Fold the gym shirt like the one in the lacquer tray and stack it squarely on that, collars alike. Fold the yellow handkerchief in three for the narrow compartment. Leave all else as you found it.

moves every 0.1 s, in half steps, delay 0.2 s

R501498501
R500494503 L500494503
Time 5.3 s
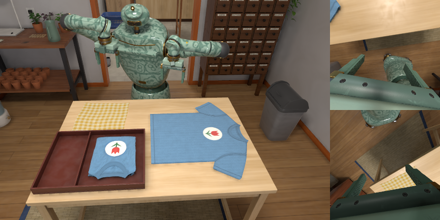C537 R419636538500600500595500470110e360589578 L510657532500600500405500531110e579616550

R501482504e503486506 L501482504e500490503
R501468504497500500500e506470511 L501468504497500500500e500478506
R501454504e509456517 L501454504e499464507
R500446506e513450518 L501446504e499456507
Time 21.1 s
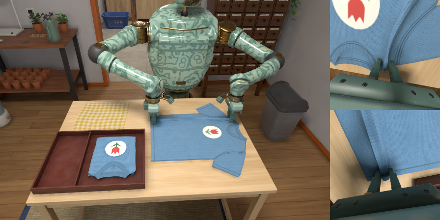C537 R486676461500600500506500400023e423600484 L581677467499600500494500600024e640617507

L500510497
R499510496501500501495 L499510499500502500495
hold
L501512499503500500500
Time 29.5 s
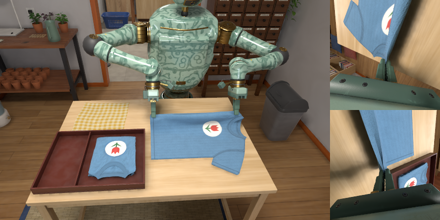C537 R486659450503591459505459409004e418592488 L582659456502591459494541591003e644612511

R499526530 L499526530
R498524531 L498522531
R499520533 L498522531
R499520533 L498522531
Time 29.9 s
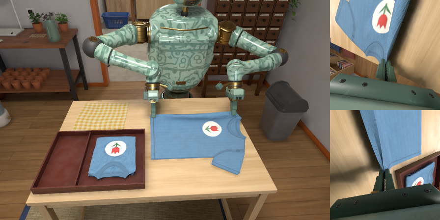C537 R486664456502591459505459409004e416595488 L582664463502591459494541591003e646614514

R498522534 L499522533501500499500
R498522534 L498522534
R498522534503500500500 L498522534503500500500
R496522533506500500500 L499522533506502500500
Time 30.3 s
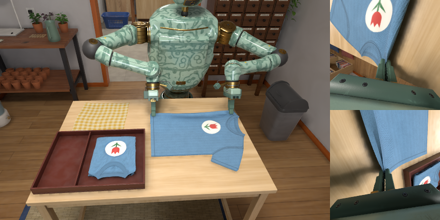C537 R485668464502591459505459409004e416597489 L581668470502591460494540591003e647616517

R498520531507500501500 L499522533508500500500
R499520530507500501500 L499520530508500500500
R500516523507500501500e501494499 L499518521506500500500
R500512514506500500500 L499512516504500501500
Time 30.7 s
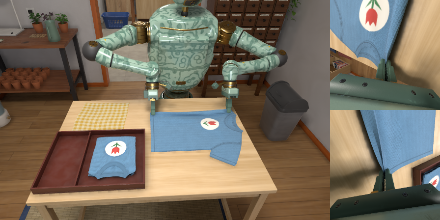C537 R485672471502592462505462408004e415600490 L581672478502593463494537593003e648617519

R500508506 L499508507
hold
hold
R500502497
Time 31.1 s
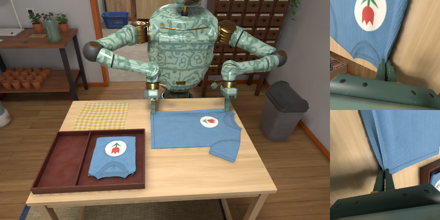C537 R485674476502594466505465406004e415600489 L581674482502594466494534594003e649618520

hold
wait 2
R500504497500500500510 L500504497501500499510
R499502499501500501527 L501502499501500499527
R497498506507500501500 L500500503506500500500
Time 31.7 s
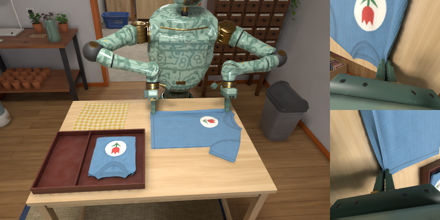C537 R485674476502594466505465406007e415600489 L581674482502594466494534594003e649618520

R499490510513500501513 L500494508510500501514
R499476510518500501500 L500476508518500501500
R500460506523500502505 L500460506524500501505
R501448487521500501500 L500448489521500501500
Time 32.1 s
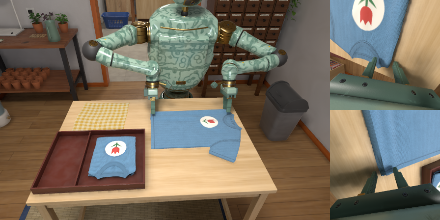C537 R484672478502596472505471404044e415599490 L580672484502596471494529596044e648617519

R502448472517500502500 L499448472516500501500
R503464459513500501500 L501464459514500503500
R503484453513500501500 L503484453514500503500
R503496448514500500500 L505496446514500500500
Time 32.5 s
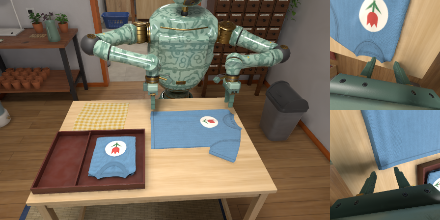C537 R484661475500599485506485401049e415592490 L580661481501599484494516599049e647610515

R504500441514500500500 L504500441514500500500
R504504435513500501500 L503502436513500501500
R504504432511500503500 L504502432510500501500
R503504433507500501500 L506502433507500501500
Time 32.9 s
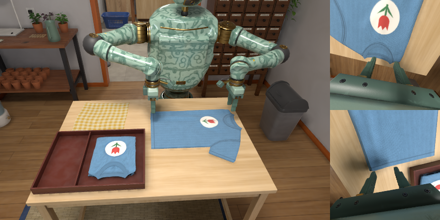C537 R485659464500600495506495400049e418591488 L581660470501600495494505600049e643608509

R504504435503500500500 L504504435
R504510438 L504510438
R503518439500500500500 L504518441
R502526441 L503526442
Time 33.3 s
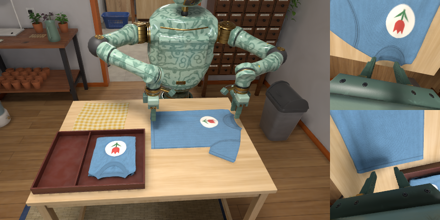C537 R486660450500600500506500400049e425591483 L582660456500600500494500600049e637608502

R502528446 L503528445
R502524458 L503526456
R502518469 L504520470499500499500
R502510483 L502512483
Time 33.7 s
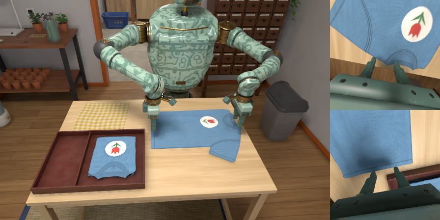C537 R486664439500600501506501400049e431594480 L583664445500600500494500600049e631611497

hold
L500504494500500500500
hold
hold
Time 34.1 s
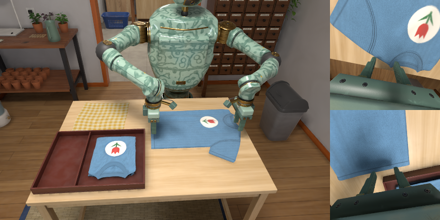C537 R487666437500600500506500400049e434595479 L583666443500600500494500600049e629612496

R500510494 L499510496
R501516496 L500516497
R501526496 L500526497
R503532497 L500532497
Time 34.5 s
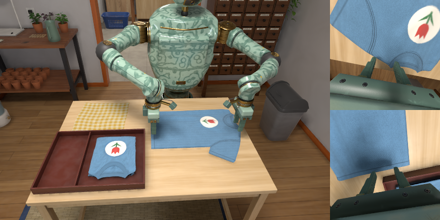C537 R487666437500600500506500400049e434596479 L583667443500600500494500600049e628612496

R503536497 L500536497
R503536497 L500536497
R501528496 L500530497
R501520496 L499520496
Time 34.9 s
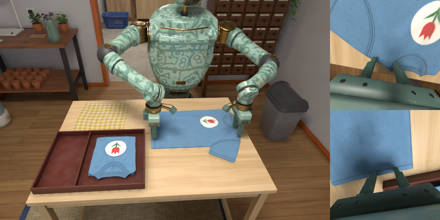C537 R487673437500600500506500400049e435599478 L583673443500600500494500600049e628616497

L500512494
hold
hold
hold
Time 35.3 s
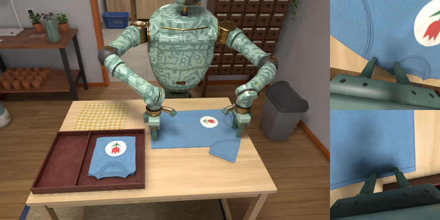C537 R487676437500600500506500400049e435601478 L583676443500600500494500600049e627618497

R500506494 L500506497
R500508494 L500508497
R501510496 L501510496
R501510496 L501510496
R501510496 L500512494
L500512494
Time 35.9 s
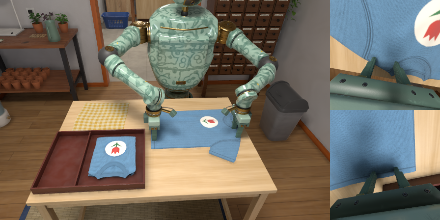C537 R487676437500600500506500400049e435601478 L583676443500600500494500600049e627618497

R501512496
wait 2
R501510496
R501510496500500500494 L501512496500498500494
hold
R501512496501498499490 L501510496500500500500
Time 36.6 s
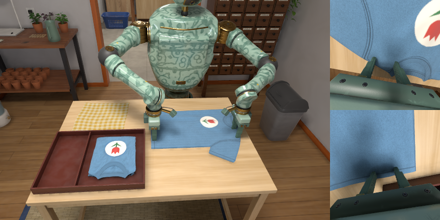C537 R487676437500600500506500400049e435601478 L583677443500600500494500600049e627618497

hold
R499510496500500500505 L500512494500500500495
hold
hold
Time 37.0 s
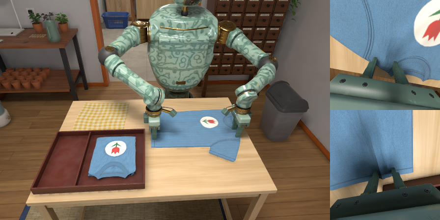C537 R487676437500600500507500400035e435602478 L583677443500600500494500600043e627618497

hold
R500512494 L501510496
hold
hold
L501512493
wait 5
L501510496
hold
L500512494
R499510496
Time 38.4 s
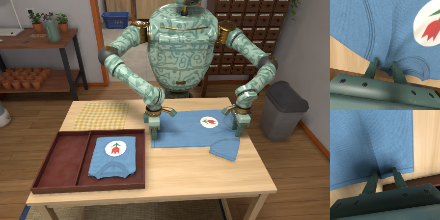C537 R487676437500600500506500400040e435602478 L583677443500600500494500600038e627618497

hold
R500512494
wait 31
R499510496501500501493 L501512496500500500495
hold
R500512494
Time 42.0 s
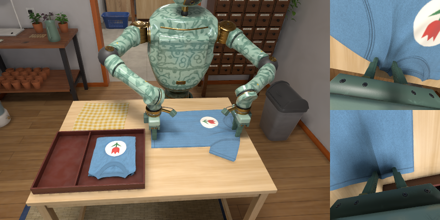C537 R487676437500600500506500400040e435601478 L583677443500600500494500600036e627618497

hold
R501512496500500500495 L501512493500500500495
hold
hold
hold
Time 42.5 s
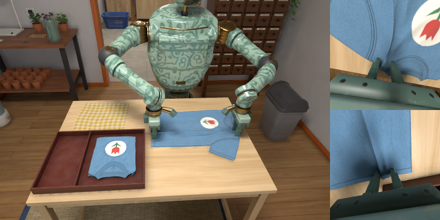C537 R487676437500600500506500400029e436601478 L583677443500600500494500600029e627618497

R499512496501500499495 L501510496500500500495
hold
L501512493
hold
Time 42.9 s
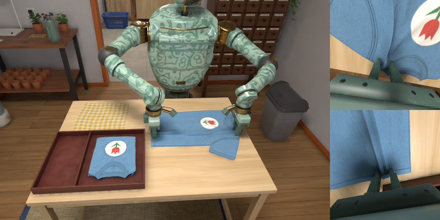C537 R487676437500600500506500400024e435601478 L583677443499600500494500600024e627618497

R500512494501500501495 L501512496501500499494
hold
hold
hold
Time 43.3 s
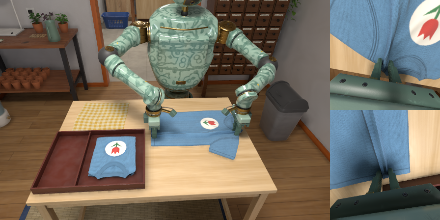C537 R487676437500600500506500400019e435602478 L583677443500600500494500600018e627618497

R500512497500500500494 L501510496500500500495
hold
L501512493
hold
R500512494501500501496 L501512496500500500496
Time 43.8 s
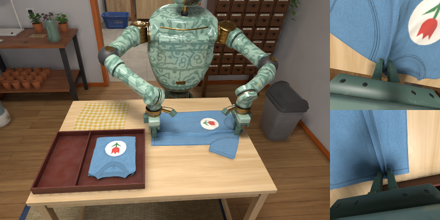C537 R487676437500600500506500400013e435601478 L583677443500600500494500600014e627618497

hold
hold
hold
R500510497500500500497 L501512496501500499497
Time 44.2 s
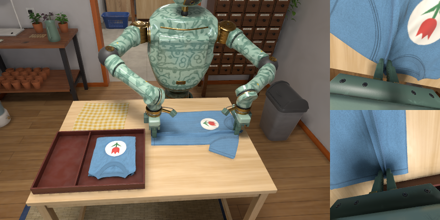C537 R487676437500600500506500400009e436601478 L583677443500600500494500600010e627618497

L501512496501500499497
R499512496
hold
hold
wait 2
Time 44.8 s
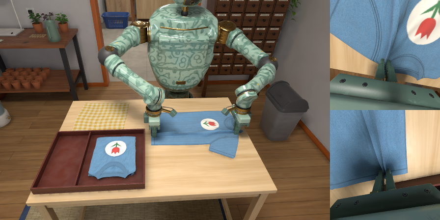C537 R487676437500600499506499400006e435601478 L583677443500600500494500600005e627618497

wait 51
R499508499503500500500 L503504494
R499500501 L504498499
R497486506 L503486503
R497474511 L500472511500500500495
R499468518 L499466518
R500468520503502500500 L499468521
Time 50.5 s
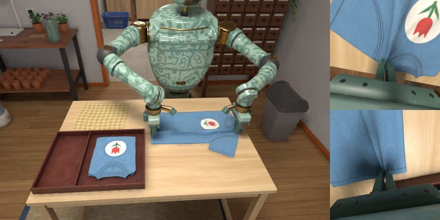C537 R487673438500600500506500400006e434600479 L583674444500600500494500600005e628617497

R499468521504502501500 L499470521503500500500
R499468524506500500500 L498470523506500500500
R498470526506500500500 L496470524507500501500
R498470526507500501500 L498470526507500501500
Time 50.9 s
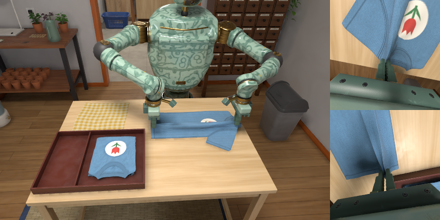C537 R487666443500600501506501400006e431596480 L583666450500600501494499600003e632613499

R499472527507500501500 L499472527507500501500
R499472530508500500500 L498472528508500500500
R498472531508500500500 L496472530508500500500
R498472528507500501500 L496472530507500501500
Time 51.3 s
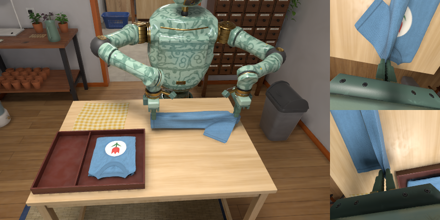C537 R486659450500600506506506400006e428591482 L582659456500600505494495600003e635608500

R499472530507500501500 L498474531507500501500
R499472530508500500500 L499472530508500500500
R499474530508500500500 L498472528508500500500
R498472531508500500500 L496472530508500500500
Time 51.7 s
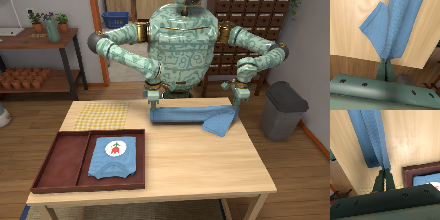C537 R486652457499599510506510401006e425588483 L582653463499600510494490599003e637603502

R499472533507500501500 L496474533508500500500
R499474533509500503500 L498476534509500503500
R499476533510500501500 L498478534509500503500
R498480534510500501500 L496478533510500501500
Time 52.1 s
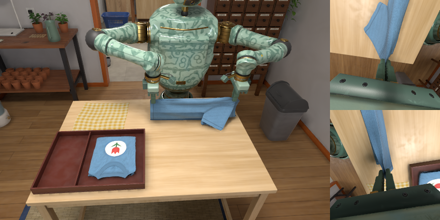C537 R485646464499599515506515401006e423584485 L581646471500599515494485599003e639598503

R498482537508500500500 L495480534510500498500
R498482537508500500500 L495482537510500501500
R499484538511500500500 L497484538510500501500
R499486538511500500500 L498488540510500501500
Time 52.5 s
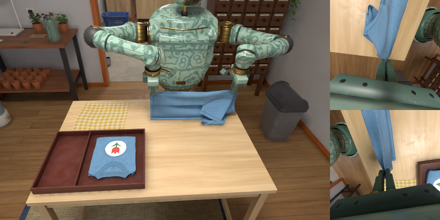C537 R485641473499598521506521402006e421582487 L581641479499598521494479598003e641594505

R497488538510500501500 L497490538510500501500
R498490537510500501500 L496490535510500501500
R501492528508500500500 L498492528508500500500
R500496520507500501500 L499498518508500500500
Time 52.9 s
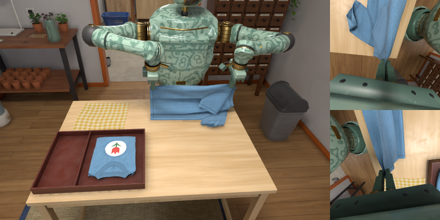C537 R484637482498596528506528404006e419581489 L580638488498596527494473596003e643591507

L499502507
R500502500503500500500 L500502500
hold
hold
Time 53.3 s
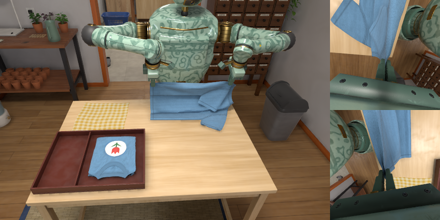C537 R484636486498595531506531405006e418581489 L580637492498595531494469595003e644590508

hold
hold
hold
hold
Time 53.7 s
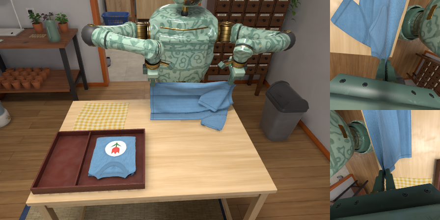C537 R484636486498595532506532405006e418581489 L580637492498595531494469595003e644590508

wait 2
R501506493 L500504492503500500500
R501512487503500500500 L500506483504498501500
R502520480508500500500 L500508475507498501500
R501524476508500500500 L501508470510500501500
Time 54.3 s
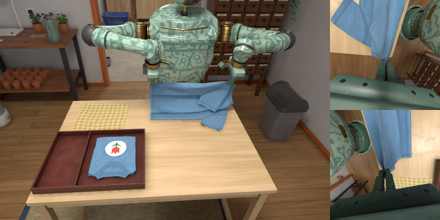C537 R484636485498595532506532405006e418581489 L580637491498595531494468595003e643590508

R502528474508500500500 L501508467510500501500
R502530474508500500500 L502508466508500500500
R502532474508500500500 L502510466508500500500
R502532474507500501500 L502512466507500501500
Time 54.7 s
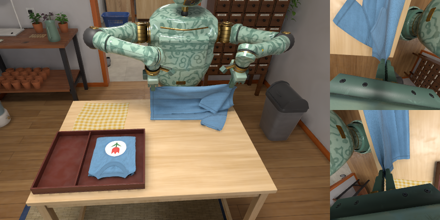C537 R484641481498593537506537407006e420584487 L580638486497593537494463593003e641591505

R502532474504500501500 L501512467
R505532474503500500500 L502512469503500500500
R504534473 L502518469
R502536474 L502524466
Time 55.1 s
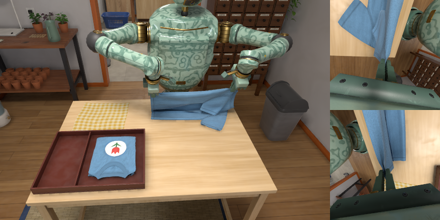C537 R485647477497591542505542409006e424587484 L581640480497591542494458591003e637592501

R502536474 L502526466
R502534474 L502528469
R502532474 L502530469
R501528476 L502532469
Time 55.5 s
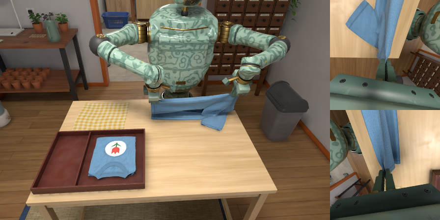C537 R486654472498591542505542410006e427590482 L581643473497590543494457590003e634594498

R501526479 L502532472
R501524479 L501532473
R501524479 L502534474
R500524477 L502534474
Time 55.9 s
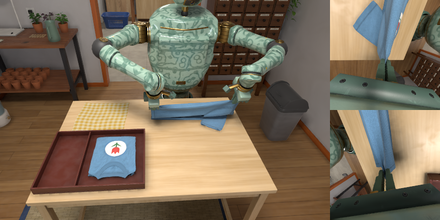C537 R486659467498591542505542410006e430593481 L581650468497590543494457590003e631598496

R501522476 L502536474
R502520472 L501536473e501520501
R501520470 L501536473
R501520467 L502534474
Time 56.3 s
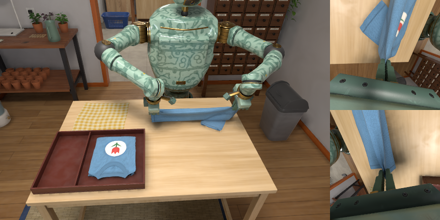C537 R486663463498591542505542410006e433595479 L582656463497590542494457590003e628602494

R501518467 L502534474
R499520466 L502536474
R501522465497500500500 L501536473499500499500
R501522462496500501500 L502536472496500499500
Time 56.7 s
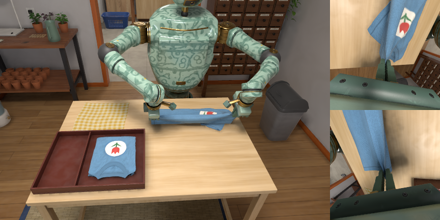C537 R486667458498591542505542410006e437598477 L582663459497591542494457590003e624608492

R502522463494500500500 L502534472494500500500
R502522463494500500500 L502532472493500499500
R502520469494500500500 L500526477
R501514476 L500518483496500499500
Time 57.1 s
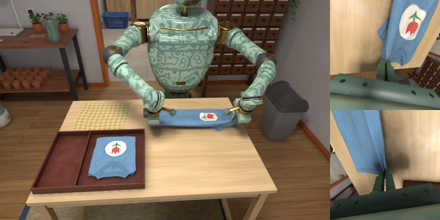C537 R486671451498592540505540409006e441600476 L582670454497591540494460591003e620612491

hold
R501506493 L501506493
hold
hold
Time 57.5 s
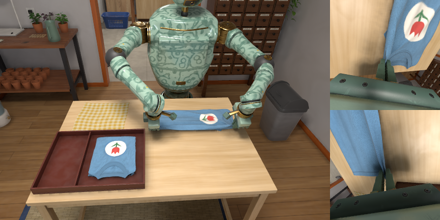C537 R487673447498593538505538408006e444601475 L582673451498593537494463593003e619614490

R500504492 L501504490
R500504489 L503506486503500500500
R500504486503500500500 L501506479504502501500
R500506483504498501500 L502506474504502501500
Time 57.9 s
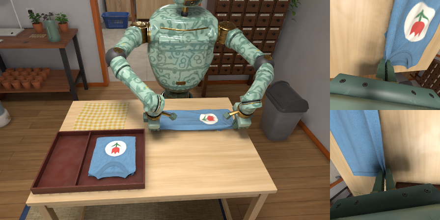C537 R487673447498593538505538408006e444601475 L582673451498593537494463593003e618614490

R501506484 L502506477503500500500
R501506487503500500500 L501506482503500500500
L501504487
hold
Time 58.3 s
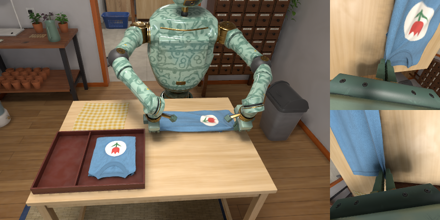C537 R487673445498592539506539408006e447602475 L583674447497592540495460592003e614614488

hold
hold
hold
hold
R501498496499500501500 L500498494
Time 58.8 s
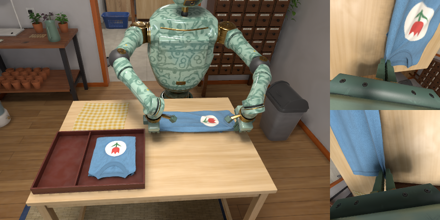C537 R486673444498592540506540408006e448602475 L583673447497591540495460591003e612614487

R500490500 L499490499497500500500
R499480504497500500500 L499482504493500499500
R499472507494500500500 L500474508493500499500
R500468508494500500500 L499468510492500500500
R500468511494500500500 L497468511492498500500
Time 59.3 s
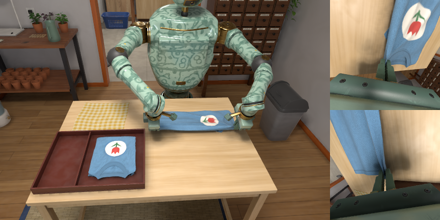C537 R486671445498592538505539408006e445600475 L583671448498593538495462592003e616613488

R500468514 L499468513490500499500
R500470517497500500500 L499468516492500500500
R500470517 L499470516492500500500
R500470517499500499500 L499470518493500499500
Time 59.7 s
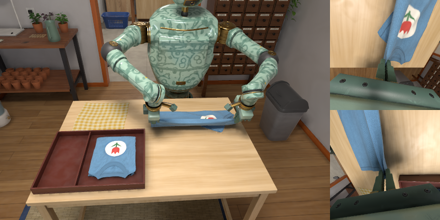C537 R486663449497594534506534406006e439595477 L583663451498595531494469595003e623609492

R499472518499500499500 L498470520493500499500
R498474520 L498470520493500499500
R499472521499500501500 L498472520492500500500
R499474521497500500500 L498474523493500502500
